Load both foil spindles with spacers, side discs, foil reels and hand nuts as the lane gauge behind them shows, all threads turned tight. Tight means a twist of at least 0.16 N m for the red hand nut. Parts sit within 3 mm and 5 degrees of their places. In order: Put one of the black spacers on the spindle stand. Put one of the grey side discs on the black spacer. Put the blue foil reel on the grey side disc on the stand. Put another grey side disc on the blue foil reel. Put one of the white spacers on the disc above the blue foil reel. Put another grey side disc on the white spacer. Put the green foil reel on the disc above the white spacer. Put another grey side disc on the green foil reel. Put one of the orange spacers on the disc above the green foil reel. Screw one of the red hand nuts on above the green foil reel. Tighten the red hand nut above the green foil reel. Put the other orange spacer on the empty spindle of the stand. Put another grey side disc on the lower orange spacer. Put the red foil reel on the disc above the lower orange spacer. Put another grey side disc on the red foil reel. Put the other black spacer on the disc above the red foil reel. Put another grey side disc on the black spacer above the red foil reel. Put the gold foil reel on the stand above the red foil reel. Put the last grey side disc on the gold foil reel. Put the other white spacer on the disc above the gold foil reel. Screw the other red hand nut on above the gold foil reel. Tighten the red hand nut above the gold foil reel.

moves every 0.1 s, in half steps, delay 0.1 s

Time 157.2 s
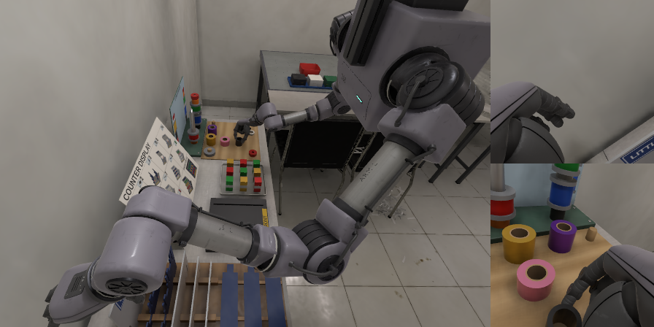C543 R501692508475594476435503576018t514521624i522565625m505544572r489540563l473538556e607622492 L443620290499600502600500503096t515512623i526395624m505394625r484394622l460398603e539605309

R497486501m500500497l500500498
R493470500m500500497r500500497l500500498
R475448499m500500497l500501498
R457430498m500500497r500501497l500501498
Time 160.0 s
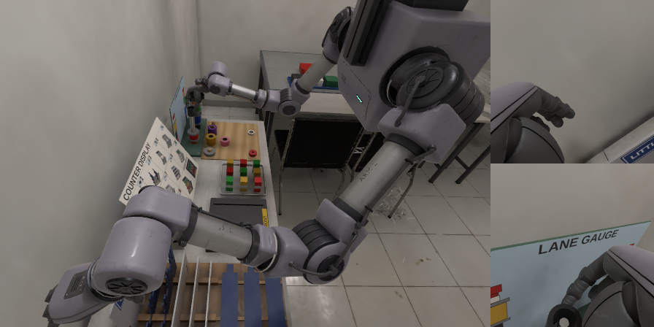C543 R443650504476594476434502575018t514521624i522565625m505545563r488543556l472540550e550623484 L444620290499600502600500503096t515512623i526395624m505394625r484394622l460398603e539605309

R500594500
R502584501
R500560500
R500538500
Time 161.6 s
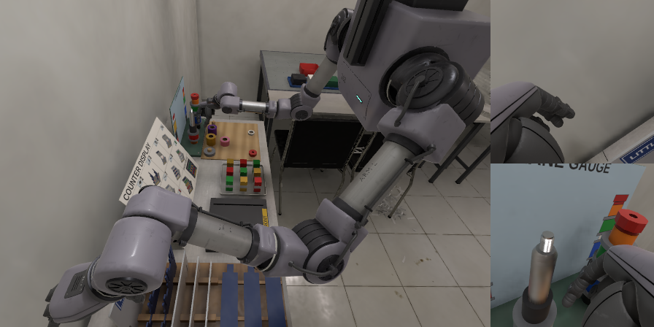C543 R457669505474594478440502580023t515518625i522569626m505544564r488542557l472540552e563627483 L444620290500600502600500503096t515512623i526395624m505394625r484394622l460398603e539605309

R542558416498520499500t500490500i501512500m500500506r500499506l500498505
R533570424500518500500t500489500i501512500m500500506r500500504l500500504
R520570447500512500500t500490500i501510500r500500503l500500503
R512568468t500495500
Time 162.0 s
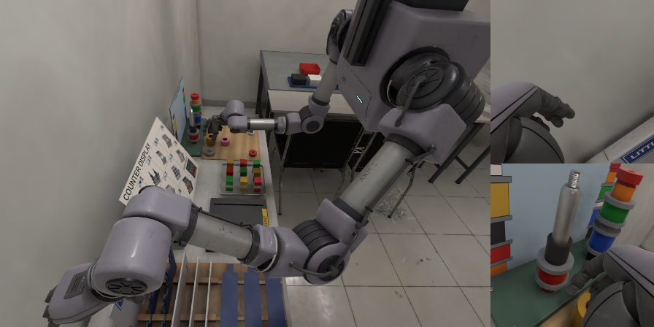C543 R465681489471594481451502587042t515507625i524584626m505544573r489540565l473538558e572631467 L444620290500600502600500503096t515512623i526395624m505394625r484394622l460398603e539605309

R505556487t500499500r500500501
R503546495
R502526497
hold
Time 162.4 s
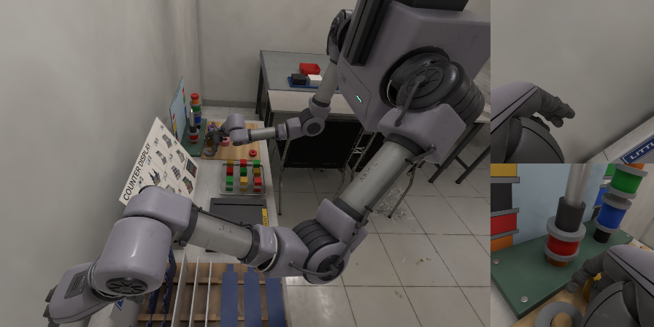C543 R466692486471594481452503587047t515504625i524588626m505544574r489540566l473537559e572631463 L444620290499600502600500503096t515512623i526395624m505394625r484394622l460398603e539605309

hold
hold
R498514503t500502500i500497500
R496526507t500505500i499493500
R497520505t500509500i499490500
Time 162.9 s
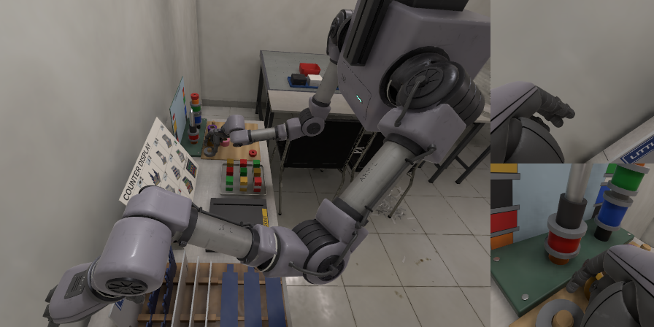C543 R466694486471594481451503587046t515504625i524588626m505544574r489540566l473537559e572631463 L444620290499600502600500503096t515512623i526395624m505394625r484394622l460398603e539605309

Rt500510500i499489500
Rt500509500i499489500
Rt500499500i500498500
Rt501505500i500494499m500500498r500500498l500500498
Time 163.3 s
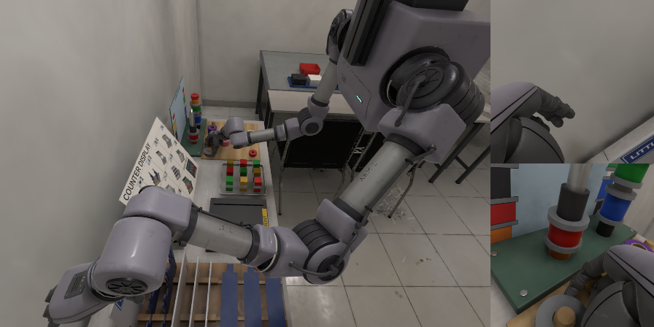C543 R466696486471594481452503587035t515511625i523579626m505544574r489540566l473537559e571631463 L444620290499600502600500503096t515512623i526395624m505394625r484394622l460398603e539605309

Rt501511499i499489498m500500497r500500497
Rt501512499m500500497r500500497l500500497
R500498500t501515499i499487498m500500497r500500497
R500486500m500500497r500500497l500500498
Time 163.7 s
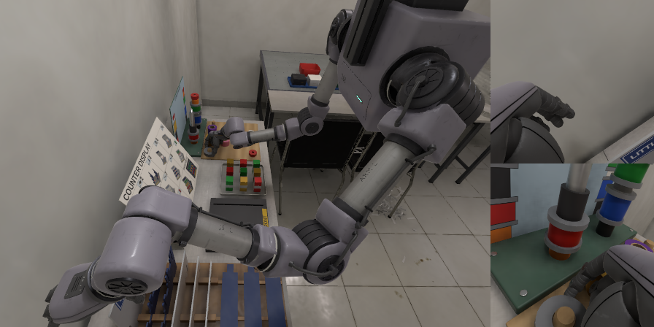C543 R466696486471594481452503587035t515511625i523577626m505544571r489540563l473537557e571631463 L443620290499600502600500503096t515512623i526395624m505394625r484394622l460398603e539605309

R500468500m500500497r500500497l500500498
R497440501500498500500i499486498m500500497r500500497l500500498
R495418504500494500500
R493400505500492500500m500500497r500501497l500501498
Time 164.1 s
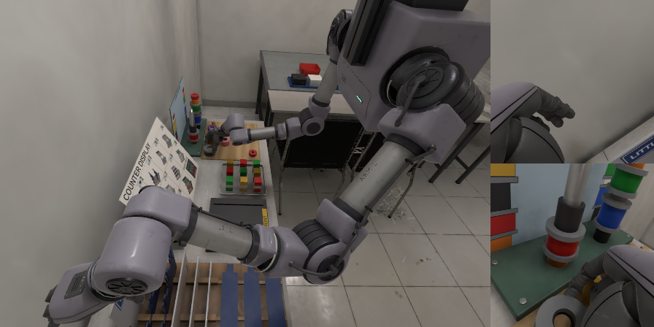C543 R466690486471594481451503587034t514511625i523577626m505544567r489540560l473537555e572631463 L444620290500600502600500503096t515512623i526395624m505394625r484394622l460398603e539605309

R492398507500492500500
R492396507500492500500m500500497l500501498
R491394508500492500500m500501498r500501499
R487398511501490498500
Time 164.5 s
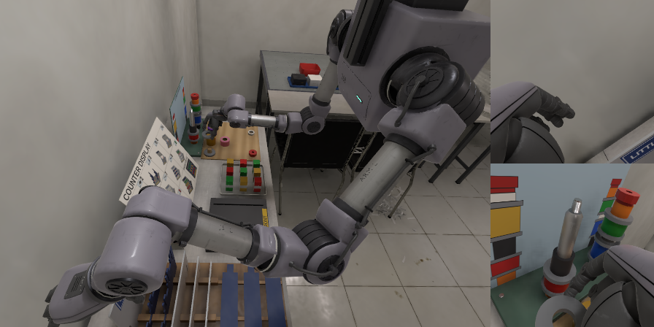C543 R464668488472594480446502584034t514511625i523577626m505544564r488541557l473538553e572631466 L444620290500600502600500503096t515512623i526395624m505394625r484394622l460398603e539605309

R478402517501488498500t503514499r500502499l500501499
R458416533500488500500
R438438547500488500500
R428470556500490500500
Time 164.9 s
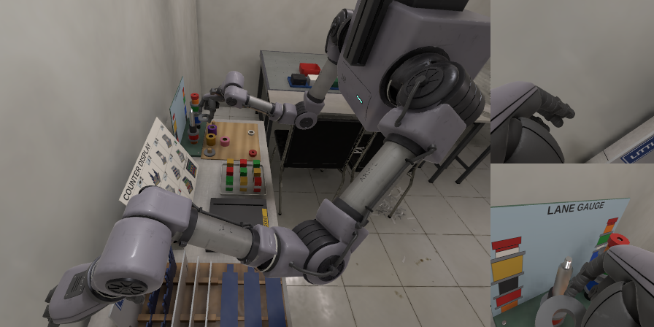C543 R459648491474594478440502580035t515511625i523577626m505545563r488543556l472539551e565629474 L444620289499600502600500503096t515512623i526395624m505394625r484394622l460398603e539605309

R428490556500492500500
R443502546500494500500
R462504529
R484506512
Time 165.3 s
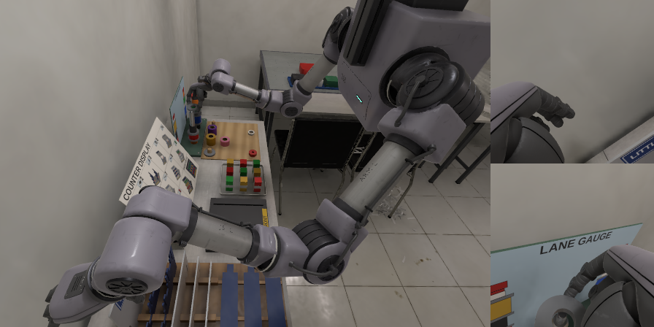C543 R445644502476594476435503576035t515511625i523577626m505545563r488543556l472539551e551623484 L443620290499600502600501503096t515512623i526395624m505394625r484394622l460398603e539605309

R495502504
hold
hold
R501518498
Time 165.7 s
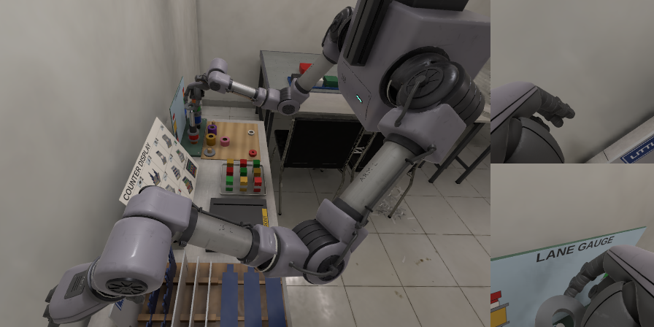C543 R443645504476594476435502576035t515511625i523577626m505545563r488543556l472539551e550622485 L444620290499600502600500503096t515512623i526395624m505394625r484394622l460398603e539605309

R501536498
R501556498
R500568500
R501580498
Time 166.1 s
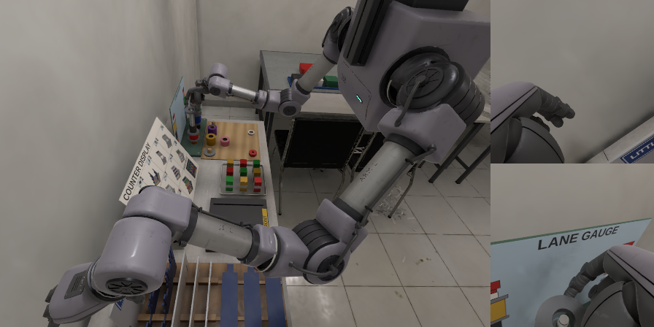C543 R443652504476594476435502576035t515511625i523577626m505545563r488543556l472539551e551623484 L444620290500600502600500503096t515512623i526395624m505394625r484394622l460398603e539605309

R500580500
R500562500
R500540500
R500518500
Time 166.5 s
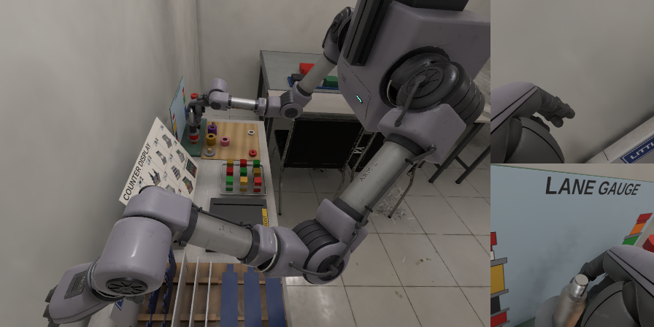C543 R443667504476594476435503576035t515511625i523577626m505545563r488543556l472539551e552624481 L444620290499600502600500503096t515512623i526395624m505394625r484394622l460398603e539605309

hold
hold
R502500501t500511499i499490498l500501500
R504498505t500504500i500497500
R514498513t500499500i500501500l500499500
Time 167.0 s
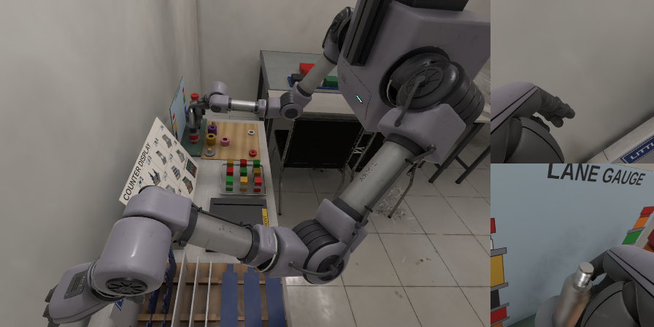C543 R443669504476594476435502576035t515510625i523577626m505545563r488543556l472540551e552624480 L443620290499600502600500503096t515512623i526395624m505394625r484394622l460398603e539605309

R528500519l500499500
R554516518t500499500i500501500
R575540511t500498500i500503500m500499502r500499502l500500502
R582560502t500495500i501508500m500499505r500498505l500499504
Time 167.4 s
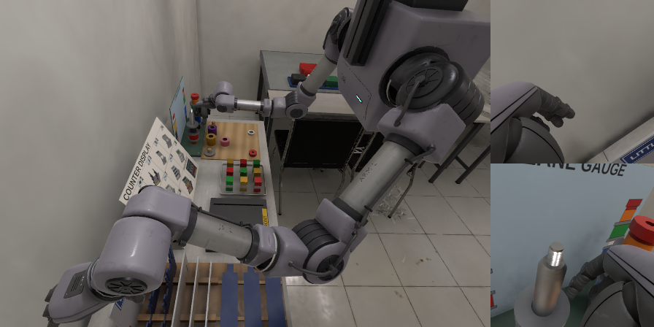C543 R451671507476594476435502576037t515509625i523578626m505545563r488543556l472539551e558625484 L443620290499600502600500503096t515512623i526395624m505394625r484394622l460398603e539605309

R574564497m500500506r500497506l500499505
R549554496t500498500m500500506r500498506l500499505
R527542497t500501500m500500506r500499505l500499504
R510522499r500500504
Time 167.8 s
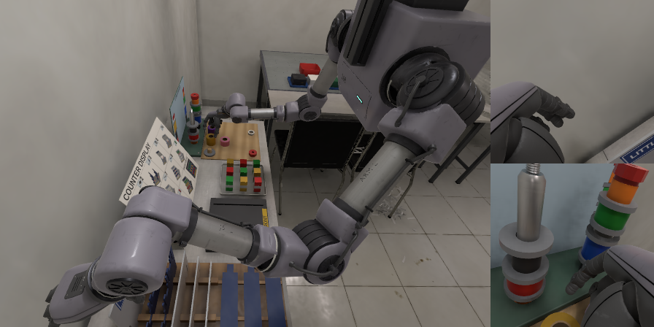C543 R465683507476594476435502576044t515505625i524586626m505544570r489540563l473538557e572628485 L444620290500600502600500503096t515512623i526395624m505394625r484394622l460398603e539605309

R503508499m500500503
Rl500500501
hold
R498502499t500499500i500499500
R497516501t500502500i500496500
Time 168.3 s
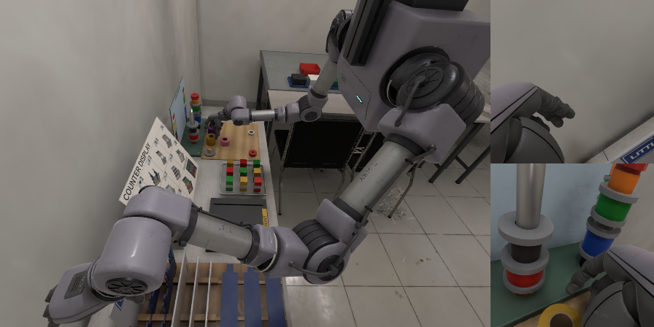C543 R465685507476594476435502576043t515507625i524586626m505544574r489540566l473537559e573628484 L443620290499600502600500503096t515512623i526395624m505394625r484394622l460398603e539605309

R497530501t499506500i499492500
R499524502t500509500i499490500
R500510500t500508500i499489500
Rt500507500i499489500
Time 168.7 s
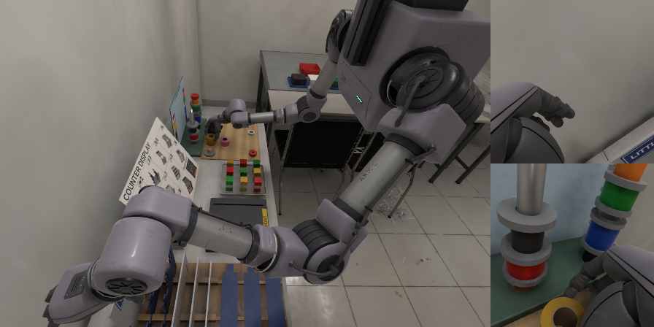C543 R465690507476594476435502576032t515513625i523577626m505544574r489540566l473537559e572628483 L443620290499600502600500503096t515512623i526395624m505394625r484394622l460398603e539605309

Rt500498500i500499500
Rt501501500i500496499
Rt501506499i499492498m500500497r500500497l500500498
Rt501511498i499489497
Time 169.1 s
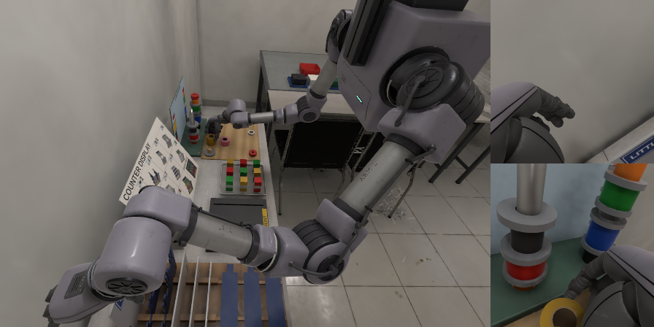C543 R465690507476594476435502576030t515513625i523573626m505544574r489540566l473537559e572628483 L443620290499600502600500503096t515512623i526395624m505394625r484394622l460398603e539605309

Ri499491498m500500497r500500497l500500497
Rt501513498i499488497m500500497r500500497
R500496500i499488498m500500497l500500498
R499482502m500500497r500500497l500500498
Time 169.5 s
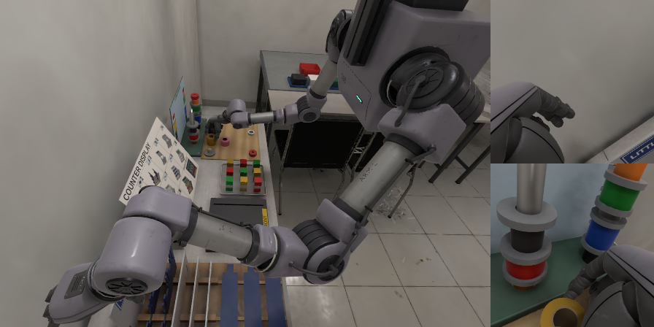C543 R465690507476594476435502576029t514514624i523572625m505544570r489540561l473537556e572628483 L444620290499600502600500503096t515512623i526395624m505394625r484394622l460398603e539605309

R499462502m500500497r500501497l500500498
R497432501
R494404499m500500497r500501497l500501498
R489390498
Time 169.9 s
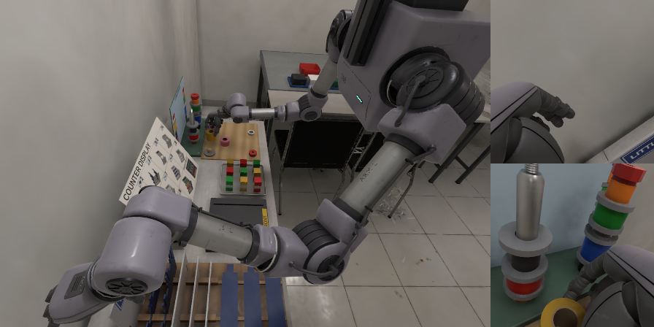C543 R465679507475594476435502576028t514514624i523572626m505544566r488541558l473537554e573628485 L444620290500600502600500503096t515512623i526395624m505394625r484394622l460398603e539605309

R488386500m500500497r500501498l500501498
R489386498
R487382499
R478386499t503512499m500501499r500501500l500501499
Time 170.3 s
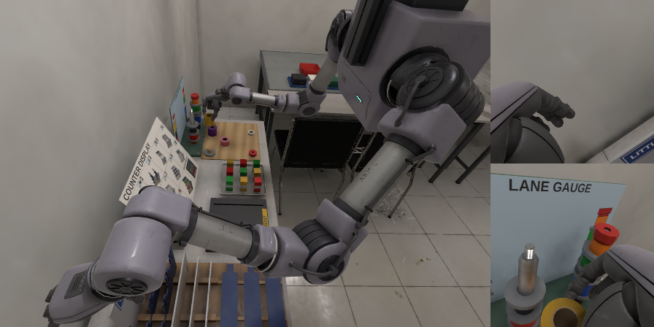C543 R463656506475594476435502576028t514514624i523572626m505544563r488542556l473539552e572626491 L444620290500600502600500503096t515512623i526395624m505394625r484394622l460398603e539605309

R464396495
R436426491
R415456487
R424482488
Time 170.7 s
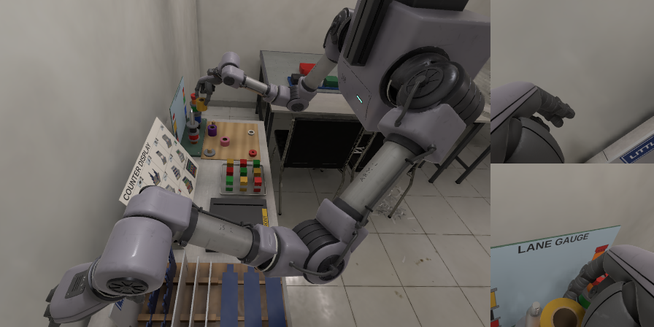C543 R453637505476594476435502576029t515514624i523572626m505545562r488543556l472540551e560623493 L444621290500600502600500503096t515512623i526395624m505394625r484394622l460398603e539605309

R449498491
R477504496
R491502499
hold
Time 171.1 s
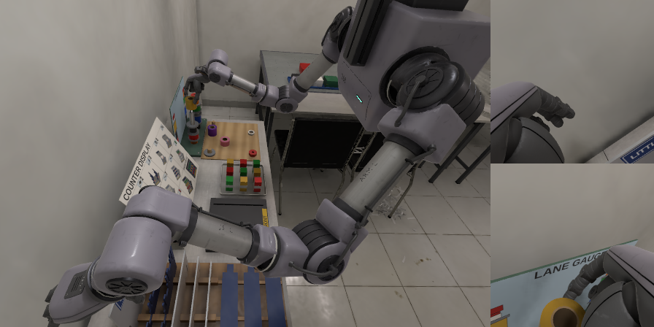C543 R443636504476594476435502576029t515514624i523572626m505545562r488543556l472540551e548621486 L444620290499600502600500503096t515512623i526395624m505394625r484394622l460398603e539605309

hold
R502516501
R500534500
R500552500
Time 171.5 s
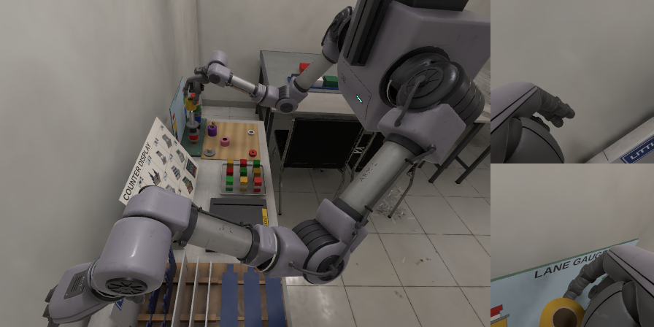C543 R443639504476594476435502576029t515514624i523572626m505545562r488543556l472540551e548621486 L443620290499600502600500503096t515512623i526395624m505394625r484394622l460398603e539605309

R498562499
R500570500
R500572500
R500556500
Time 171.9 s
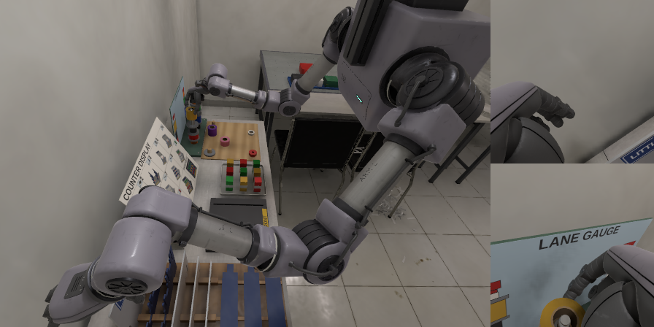C543 R443652504476594476435503576029t515514624i523572626m505545562r488543556l472540551e550623484 L443620290499600502600500503096t515512623i526395624m505394625r484394622l460398603e539605309

R500534500
R500516500
hold
R500500500
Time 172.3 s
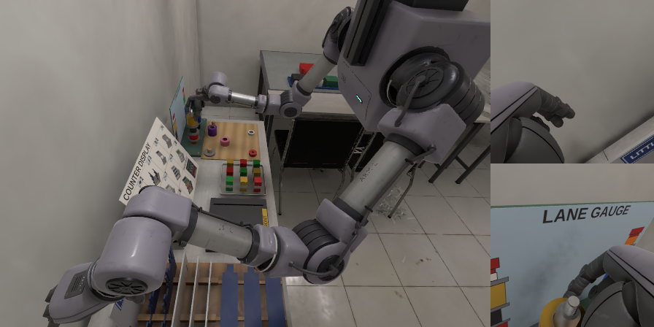C543 R443659504475594476435502576029t515514624i523572626m505545562r488543556l472540551e551624482 L444620290499600502600500503096t515512623i526395624m505394625r484394622l460398603e539605309

hold
Rt501509499i499490498l500501500
R502500501t501503500i500497500l500501500
R504498505t500499500i500501500l500499500
R511496513l500499500
R525494521t500499500i500501500
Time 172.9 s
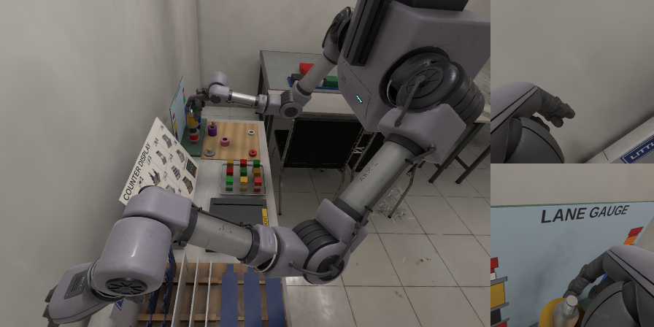C543 R444659504476594476435502576031t515513624i523573626m505545562r488543556l472540551e552624482 L443620290499600502600500503096t515512623i526395624m505394625r484394622l460398603e539605309

R551494520502500497500i500501500
R576500509507504492500t500497500i500504500m500499502r500499502l500500501
R584518487509506489500t500495500i501509500m500499506r500499505l500499504
R577540464511508485500t500492500i501511500r500497506l501498505
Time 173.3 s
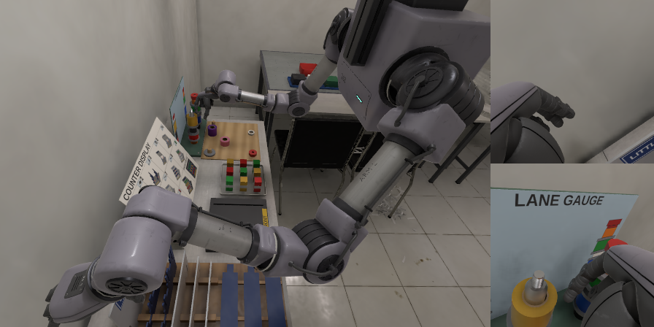C543 R456658508478596480436502577034t515511624i523576626m505544563r488542557l472539552e561625487 L443620290500600502600500503096t515512623i526395624m505394625r484394622l460398603e539605309

R548564449512508484500t500491500i501511500m500500506r500498506l500498505
R523580441514508485500t500494500m500500506r500499505l500500504
R506586441513508486500t500498500m500500505l500500503
R502590441513508486500t500501500r500500502
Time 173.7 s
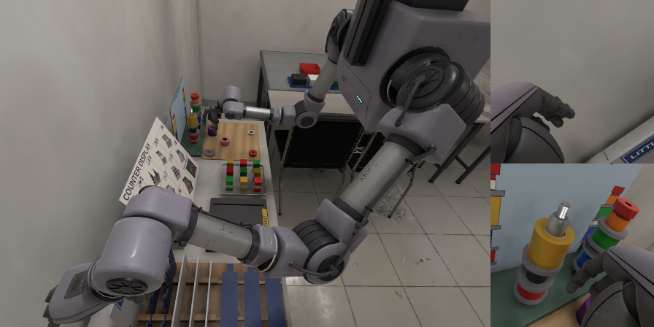C543 R465672497488599489441501581049t515502624i524588626m505544572r489540564l473538558e567630474 L443620290499600502600500503096t515512623i526395624m505394625r484394622l460398603e539605309

R502588445512508488500t500502500m500500502l500500501
R500582452509506489500
R500566468507504492500
R499542486
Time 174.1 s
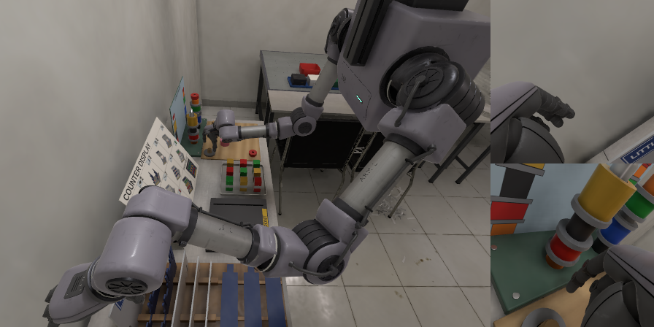C543 R466690487496600497445501584047t515503624i524589626m505544574r489540566l473538559e562630460 L444620289499600502600500503096t515512623i526395624m505394625r484394622l460398603e539605309

R500522496
hold
hold
hold
R499512502t500501500
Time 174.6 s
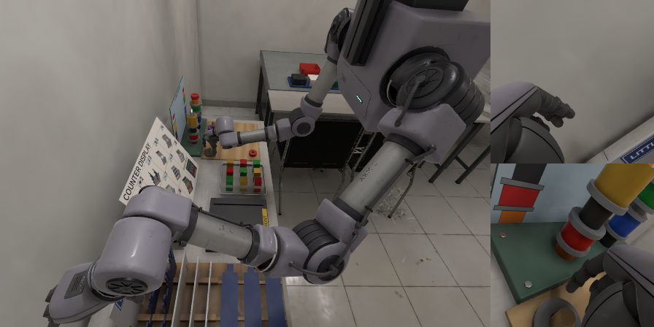C543 R466694486497600498446500584047t515504624i524589626m505544574r489540566l473538559e561629458 L443620290499600502600500503096t515512623i526395624m505394625r484394622l460398603e539605309

R498522503t500505500i500497499
R498518503t500508500i499494499
Rt500511500i499491500
Rt500511500i499490500
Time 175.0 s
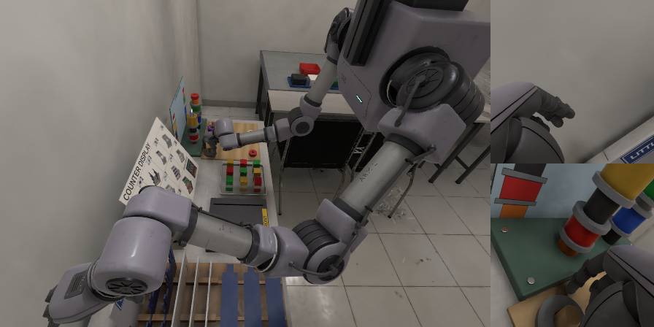C543 R465697486497600498446500584042t515507624i524585625m505544574r489540566l473538559e559629458 L443620290499600502600500503096t515512623i526395624m505394625r484394622l460398603e539605309

R502502501t500510500i499489500
Rt501500500i500499500
Rt501504500i500495500m500500497r500500498l500500498
Rt501506499i500495499r500500497
Rt500508499i499493499m500500497l500500497
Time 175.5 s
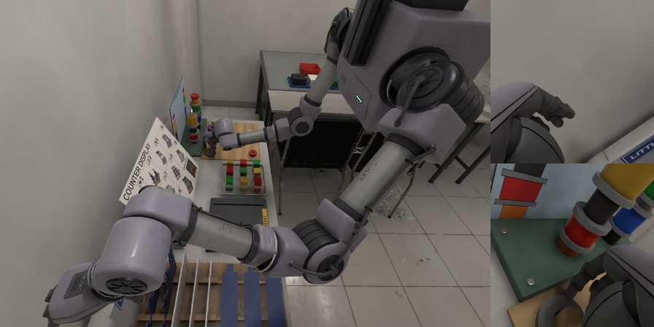C543 R465697486496600498445500584035t515511625i523579626m505544574r489540565l473538559e559629458 L443620290499600502600500503096t515512623i526395624m505394625r484394622l460398603e539605309

Rt500508499m500500497r500500497
Rt500508500m500500497r500500497l500500498
R502494501i499493499m500500497l500500498
R502484501m500500497r500500497l500500498
